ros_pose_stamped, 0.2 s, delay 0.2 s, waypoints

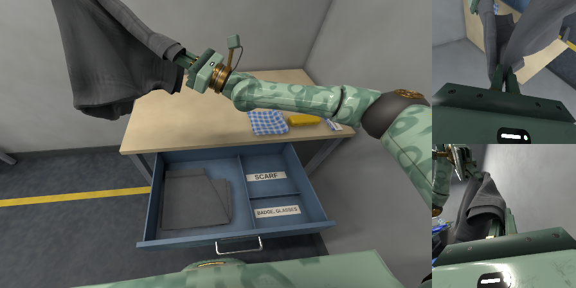R 566 60 1216, 43 84 33, 89 -46 3, 7. L 560 224 1336, 38 -48 -79, -9 83 -55, 8. Base. Head -6 52. Camera 134 -7 1388, 62 -6 -79, -10 -100 0
right_pose: {position: {x: 0.5656, y: 0.0598, z: 1.2162}, orientation: {x: -0.489, y: -0.310, z: -0.702, w: 0.415}}
right_gripper: {position: 0.0068}
left_pose: {position: {x: 0.5596, y: 0.2237, z: 1.3363}, orientation: {x: -0.099, y: 0.940, z: -0.276, w: 0.174}}
left_gripper: {position: 0.0079}
base: {forward: 0.0000, left: 0.0000, turn_left: 0.000}
head: {pan: -0.100, tilt: 0.902}

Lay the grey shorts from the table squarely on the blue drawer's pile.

right_pose: {position: {x: 0.5677, y: 0.0575, z: 1.2228}, orientation: {x: -0.529, y: -0.326, z: -0.677, w: 0.394}}
right_gripper: {position: 0.0069}
left_pose: {position: {x: 0.5681, y: 0.2317, z: 1.3223}, orientation: {x: -0.104, y: 0.931, z: -0.305, w: 0.171}}
left_gripper: {position: 0.0055}
base: {forward: 0.0000, left: 0.0007, turn_left: 0.000}
